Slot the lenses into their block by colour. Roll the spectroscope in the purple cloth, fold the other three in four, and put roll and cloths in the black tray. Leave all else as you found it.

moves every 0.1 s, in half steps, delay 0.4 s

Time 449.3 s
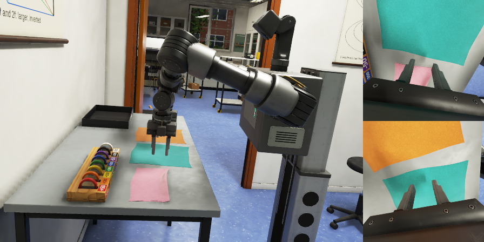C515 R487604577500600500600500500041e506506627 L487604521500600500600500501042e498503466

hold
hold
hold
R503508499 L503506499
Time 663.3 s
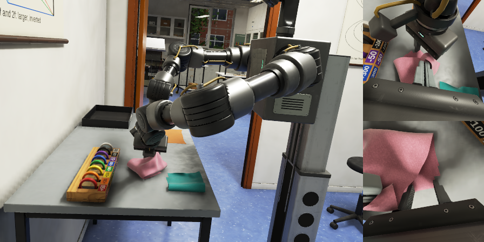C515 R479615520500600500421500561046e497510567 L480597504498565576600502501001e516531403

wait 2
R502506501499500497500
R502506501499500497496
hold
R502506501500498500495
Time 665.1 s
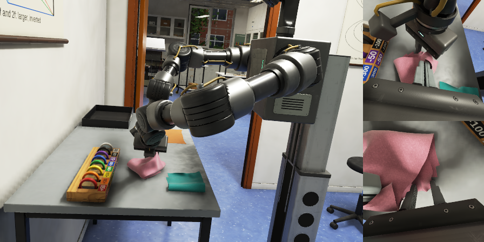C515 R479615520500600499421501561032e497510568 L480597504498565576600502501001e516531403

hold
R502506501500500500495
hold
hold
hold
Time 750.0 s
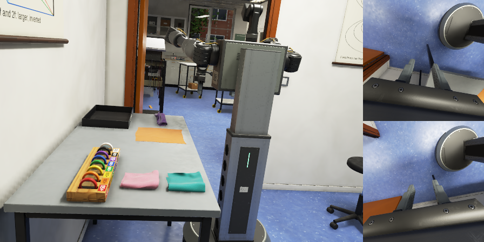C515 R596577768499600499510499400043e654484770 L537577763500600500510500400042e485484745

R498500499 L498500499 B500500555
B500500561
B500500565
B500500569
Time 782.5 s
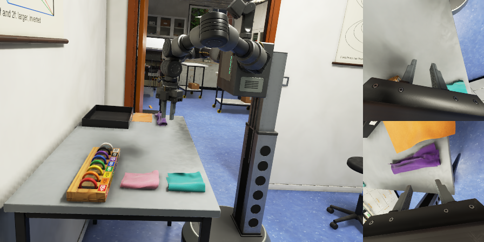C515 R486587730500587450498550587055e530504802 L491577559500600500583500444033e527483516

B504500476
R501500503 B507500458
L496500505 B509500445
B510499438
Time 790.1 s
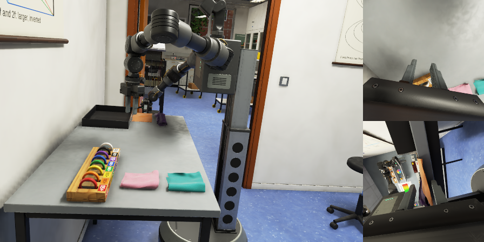C515 R447615740507509401499600509038e492550794 L449577570500600500580500440033e483483526

R500494500500500500495
R500494500
R500494500
hold
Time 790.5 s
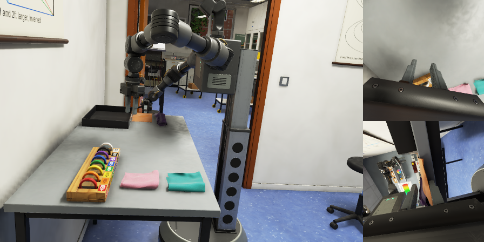C515 R447614739507509401499600509029e492549794 L449577570500600500580500440033e483483526

hold
R500502500500500500476
R500504500
R502506501
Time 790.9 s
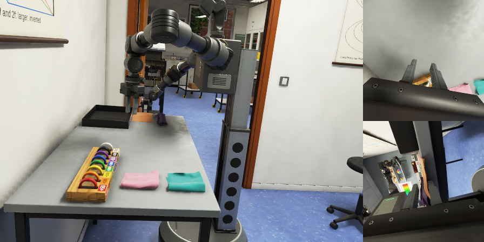C515 R447613739507509401499600509024e492548795 L449577570500600500580500440033e483483526

R502506501
hold
hold
hold
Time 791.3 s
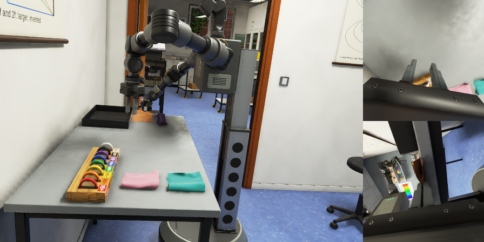C515 R447613739507509401499600509002e492548795 L449577570500600500580500440033e483483526

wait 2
R499492497509500499500
R500486496515500500500
R500482496521498502500
R500480496525498502500
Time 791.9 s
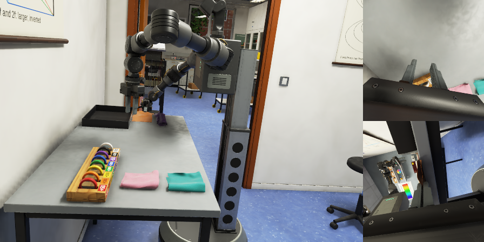C515 R447614740507509401499600509002e492549795 L449577570500600500580500440033e483483526

R499478497525500502500
R501478498525500502500
R502478494525500502500
R501478492525500502500
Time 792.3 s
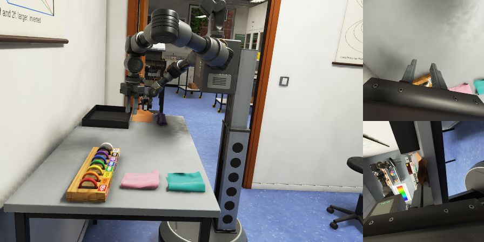C515 R447611739507521402498598521002e492542798 L449577571500600500580500440033e483483526

R500478489525500502500
R500480489526498500500
R501480487526498500500
R502480490525500502500
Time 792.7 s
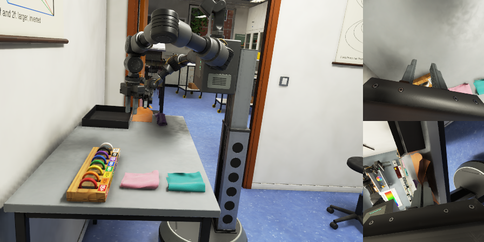C515 R447606738506539408497592539002e492529803 L449577571500600500580500440033e483483526

R503478488525500502500
R501478487523500501500e496464500
R502482486523500501500e490470498
R501486483525500502500
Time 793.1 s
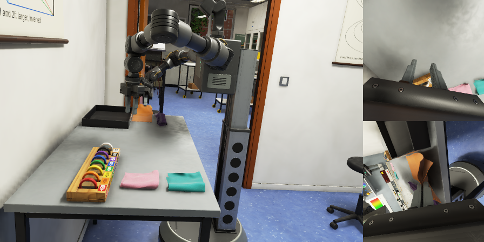C515 R447602735506556417497583556002e493520805 L449577570500600500580500440033e483483526

R502488481525498502500
R502488481525498502500
R500486480525500502500
R500486480525500502500
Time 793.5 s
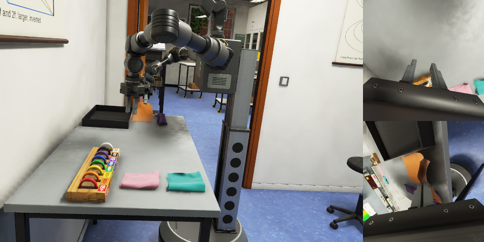C515 R447598732505570429496572570002e492513806 L449577570500600500580500440033e483483526

R502488481525500502500
R501488483525500502500
R501488483525500502500
R502488481526500500500
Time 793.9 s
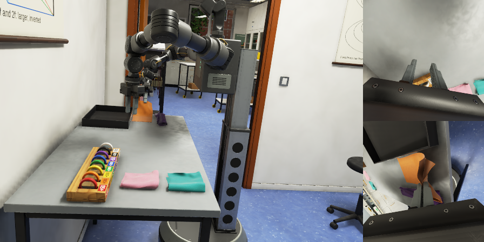C515 R447595728504582443494557582002e488509804 L449577571500600500580500440033e483483526

R502490479525500502500
R501494477525500502500
R501496477525500502500e444470443
R501498477525500502500
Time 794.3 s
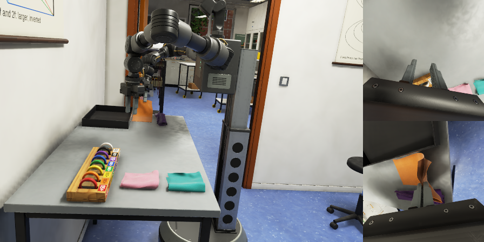C515 R447593725503591460494540591002e481505799 L449577571500600500580500440033e483483526

R501496477525500502500
R503496477525500502500
R501498477523500501500
R501500477523500501500
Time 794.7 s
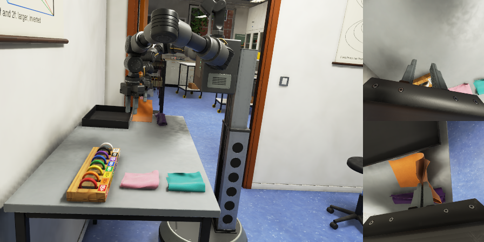C515 R448591720502597478493522597002e470500789 L449577571500600500580500440033e483483526

R502506475523500501500
R503512473522500500500
R504514471519500502500
R502516470519500502500
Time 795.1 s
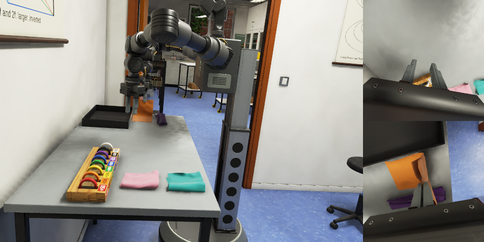C515 R448591715501600496493505600002e458495773 L449577570500600500580500440033e483483526

R502516470517500501500
R502518470517500501500e479496411
R502520470516500503500e484488411
R501520472514500502500e489500419
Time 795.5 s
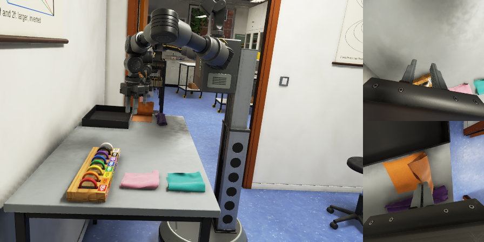C515 R448593709500599511493489599002e449494756 L449577570500600500580500440033e483483526

R503522473513500501500e492510427
R502524475513500501500e494518432
R500524474513500501500e498516428
R502522475514498502500e502504418
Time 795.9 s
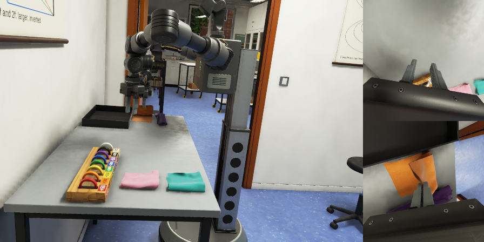C515 R448598702499597523494477597002e445494736 L449577570500600500580500440033e483483526

R500522474514498502500e504510424
R500524474513500501500e506522435
R501526477511500500500
R501524477511500500500
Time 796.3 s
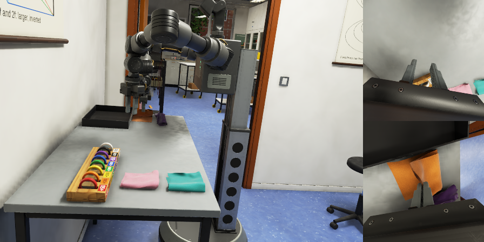C515 R449603697498594533494467594002e443497721 L449577571500600500580500440033e483483526

R502524481513500501500
R501520483510500502500
R500510489
hold
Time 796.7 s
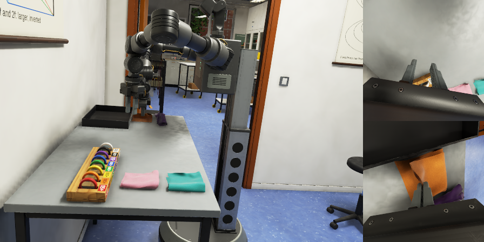C515 R449608691498591542494458591002e445501706 L449577570500600500580500440033e483483526

R501500503500500500500
hold
R500500500
hold
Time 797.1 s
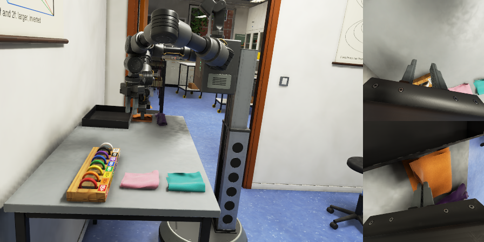C515 R449611688497588547494453588002e446506697 L449577570500600500580500440033e483483526

R501502498
R500502500497500501500
R500502500496500500500
R500502500494498499510
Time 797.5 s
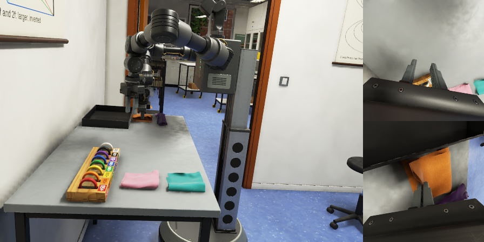C515 R449611688497588547494453588002e446507697 L449577570500600500580500440033e483483526

R501502498496498500506
R501500498496500500507
R502500496
R500498496498500499504
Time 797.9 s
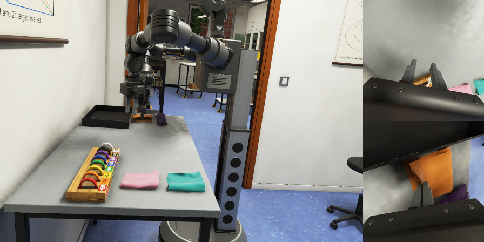C515 R449612688497589545494455589002e446507698 L449577570500600500580500440033e483483526

R501498494496500498500
R501498494
R501500492496500500500
R500500489494500499503
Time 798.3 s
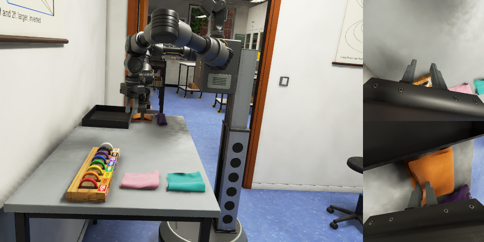C515 R449612688497591542494457590016e446506700 L449577570500600500580500440033e483483526

R500498485492500499500
R502498481491500501500
R502498479491500501500
R500498480492500499503
